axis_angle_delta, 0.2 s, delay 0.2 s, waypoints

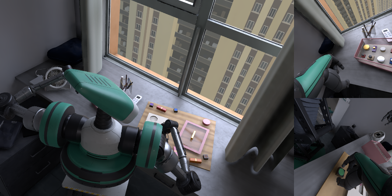R 316 -197 830, 0 -1 -100, -1 100 -1, 22, tips 15 21 124, 16 73 125, 6 44 74, -10 40 66, -22 39 60. L 453 282 1030, 0 -1 -100, -99 -17 0, 23, tips 15 -21 124, 15 -73 126, 7 -44 74, -10 -40 66, -22 -39 60. Base. Camera -625 -201 2046, 74 5 -67, 18 -98 13

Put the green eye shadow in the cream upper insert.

right position: 0.0 0.0 0.0; rotation: 0.12 -0.73 -0.67 0.8; gripper: 1.6; thumb: 0.0 0.4 0.0; index: 0.0 -0.4 0.0; middle: 0.0 0.0 0.0; ring: 0.0 0.0 0.0; little: 0.0 0.0 0.0
left position: 0.0 0.0 0.1; rotation: 0.38 -0.93 -0.04 0.2; gripper: 2.4; thumb: 0.0 0.0 0.0; index: 0.0 0.0 0.0; middle: 0.0 0.0 0.0; ring: 0.0 0.0 -0.1; little: 0.1 0.0 0.0
base: 0.0 0.0 0.0
